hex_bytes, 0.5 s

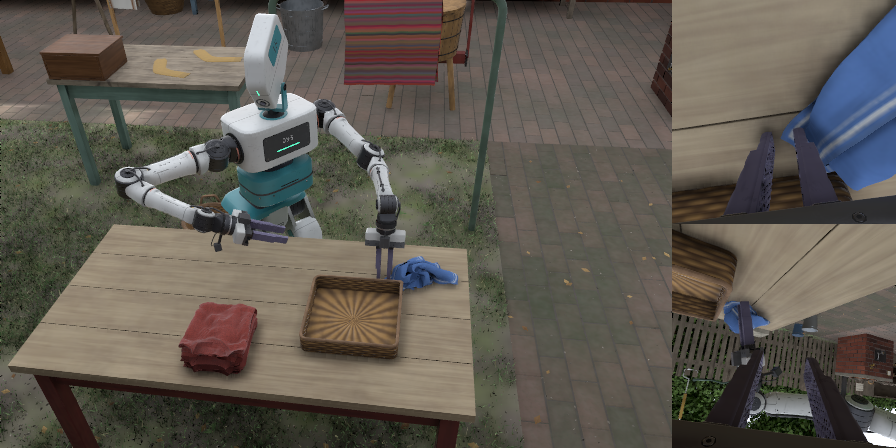R -209 1150 1473, 89 41 22, -24 0 97, 45. L 124 1309 1433, -4 96 -28, 99 0 -15, 22. Base. Camera 2106, -2 60 80, 100 3 0

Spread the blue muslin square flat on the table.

800800800800800800A537D18AE81780084280190C800800800
